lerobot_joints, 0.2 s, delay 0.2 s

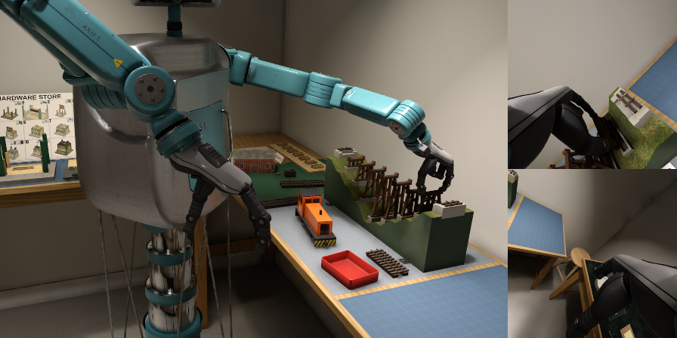R joints 11 132 -31 129 85 -17 42, 372 -428 307, 0 0 -100, 100 0 0, 96, tips 15 -12 123, 21 106 124, 4 106 125. L joints 80 18 -82 55 38 -82 80, 657 234 190, -2 8 -100, -76 -65 -4, 36, tips 15 -12 124, 15 -82 126, 6 -46 62. Torso joints 396. Base. Camera 626 -967 608, -34 88 -32, 93 37 2
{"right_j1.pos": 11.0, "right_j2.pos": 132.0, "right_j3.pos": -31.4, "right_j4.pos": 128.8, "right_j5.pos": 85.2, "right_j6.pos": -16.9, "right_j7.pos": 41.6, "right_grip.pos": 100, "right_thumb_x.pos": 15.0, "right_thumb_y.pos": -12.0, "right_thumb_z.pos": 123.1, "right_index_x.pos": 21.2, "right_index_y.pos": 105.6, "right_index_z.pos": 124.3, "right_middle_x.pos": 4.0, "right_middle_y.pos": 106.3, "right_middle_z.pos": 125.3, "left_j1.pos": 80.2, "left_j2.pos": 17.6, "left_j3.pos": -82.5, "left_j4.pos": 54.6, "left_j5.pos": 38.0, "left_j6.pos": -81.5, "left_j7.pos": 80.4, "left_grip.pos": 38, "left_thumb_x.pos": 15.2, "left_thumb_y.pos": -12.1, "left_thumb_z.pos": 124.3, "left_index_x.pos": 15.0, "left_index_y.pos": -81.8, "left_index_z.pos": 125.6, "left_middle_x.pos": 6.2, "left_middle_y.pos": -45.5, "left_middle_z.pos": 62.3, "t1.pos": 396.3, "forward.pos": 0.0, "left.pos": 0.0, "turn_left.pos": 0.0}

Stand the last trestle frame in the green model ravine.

{"right_j1.pos": 11.0, "right_j2.pos": 132.0, "right_j3.pos": -31.5, "right_j4.pos": 128.8, "right_j5.pos": 85.3, "right_j6.pos": -16.9, "right_j7.pos": 41.5, "right_grip.pos": 100, "right_thumb_x.pos": 15.0, "right_thumb_y.pos": -12.0, "right_thumb_z.pos": 123.1, "right_index_x.pos": 21.2, "right_index_y.pos": 105.6, "right_index_z.pos": 124.3, "right_middle_x.pos": 4.0, "right_middle_y.pos": 106.3, "right_middle_z.pos": 125.3, "left_j1.pos": 79.6, "left_j2.pos": 19.1, "left_j3.pos": -80.7, "left_j4.pos": 56.5, "left_j5.pos": 39.0, "left_j6.pos": -80.9, "left_j7.pos": 82.2, "left_grip.pos": 22, "left_thumb_x.pos": 16.2, "left_thumb_y.pos": -26.2, "left_thumb_z.pos": 123.1, "left_index_x.pos": 16.1, "left_index_y.pos": -67.9, "left_index_z.pos": 124.4, "left_middle_x.pos": 6.2, "left_middle_y.pos": -45.5, "left_middle_z.pos": 62.3, "t1.pos": 396.3, "forward.pos": 0.0, "left.pos": 0.1, "turn_left.pos": 0.0}
